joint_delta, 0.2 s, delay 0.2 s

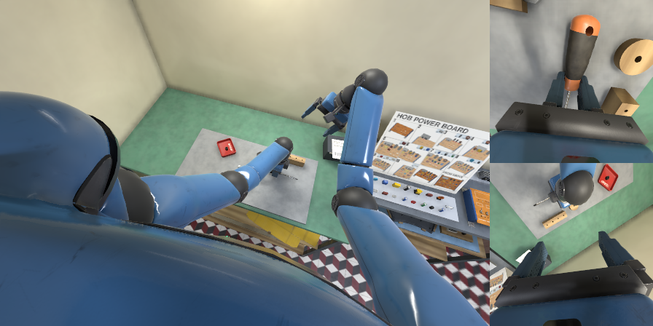R joints -14 43 79 22 -111 32, 639 2 350, 5 37 -93, 14 92 37, 94. L joints -15 29 46 0 -75 -70, 567 84 26, 0 0 -100, 100 9 0, 27. Torso joints 803. Base. Head 25 60. Camera 90 28 912, 45 21 -87, 43 -90 0

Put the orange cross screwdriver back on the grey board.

L500501498500501500523 B500500500 E499500
